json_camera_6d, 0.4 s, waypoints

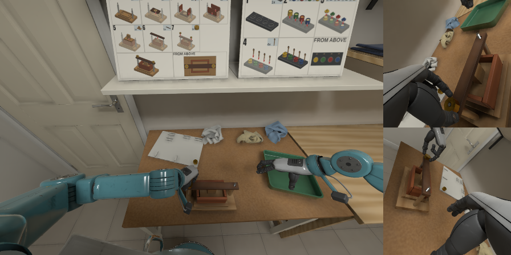R 329 202 506, 0 73 68, -81 -40 42, 96, tips 15 -12 123, 21 106 124, 4 106 125. L -6 238 536, 0 73 69, -56 57 -60, 17, tips 10 -24 125, 19 -68 125, 7 -44 70. Base. Head 11 43. Camera 686, 0 -73 -68
{"right": {"position": [0.329, 0.202, 0.506], "rotation": [-0.580, 0.555, -0.596, -0.814, -0.397, 0.423], "gripper": 0.096, "thumb": [0.015, -0.012, 0.123], "index": [0.021, 0.106, 0.124], "middle": [0.004, 0.106, 0.125]}, "left": {"position": [-0.006, 0.238, 0.536], "rotation": [0.826, 0.384, -0.412, -0.563, 0.567, -0.601], "gripper": 0.017, "thumb": [0.010, -0.024, 0.125], "index": [0.019, -0.068, 0.125], "middle": [0.007, -0.044, 0.070]}, "base": [0.000, 0.000, 0.000], "head": [0.184, 0.753]}

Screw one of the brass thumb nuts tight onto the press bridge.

{"right": {"position": [0.329, 0.202, 0.506], "rotation": [-0.581, 0.555, -0.596, -0.814, -0.397, 0.423], "gripper": 0.096, "thumb": [0.015, -0.012, 0.123], "index": [0.021, 0.106, 0.124], "middle": [0.004, 0.106, 0.125]}, "left": {"position": [-0.007, 0.238, 0.536], "rotation": [0.826, 0.384, -0.412, -0.563, 0.567, -0.601], "gripper": 0.000, "thumb": [0.013, -0.040, 0.121], "index": [0.017, -0.052, 0.122], "middle": [0.007, -0.044, 0.070]}, "base": [0.000, 0.000, 0.000], "head": [0.184, 0.753]}
